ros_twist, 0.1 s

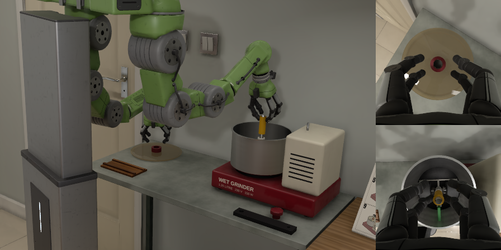R 657 -44 280, 34 10 -93, 30 -95 0, 36, tips 19 -26 147, 18 26 146, -18 16 148, -18 -17 148. L 515 449 75, 31 33 -89, 74 -67 0, 56, tips 19 36 146, 18 -36 146, -18 -36 147, -18 36 146. Base. Camera -639 -1288 784, 58 76 -30, 80 -60 3

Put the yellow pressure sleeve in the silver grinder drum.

right_twist: {linear: {x: 0.000, y: 0.000, z: -0.047}, angular: {x: 0.00, y: 0.00, z: 0.00}}
right_gripper: {position: 0.037}
right_thumb: {thumb_x: 0.000, thumb_y: 0.000, thumb_z: 0.000}
right_index: {index_x: 0.000, index_y: 0.000, index_z: 0.000}
right_middle: {middle_x: 0.000, middle_y: 0.000, middle_z: 0.000}
right_ring: {ring_x: 0.000, ring_y: 0.000, ring_z: 0.000}
left_twist: {linear: {x: 0.000, y: 0.000, z: 0.000}, angular: {x: 0.00, y: 0.00, z: 0.00}}
left_gripper: {position: 0.056}
left_thumb: {thumb_x: 0.000, thumb_y: 0.000, thumb_z: 0.000}
left_index: {index_x: 0.000, index_y: 0.000, index_z: 0.000}
left_middle: {middle_x: 0.000, middle_y: 0.000, middle_z: 0.000}
left_ring: {ring_x: 0.000, ring_y: 0.000, ring_z: 0.000}
cmd_vel: {linear: {x: 0.000, y: 0.000}, angular: {z: 0.00}}
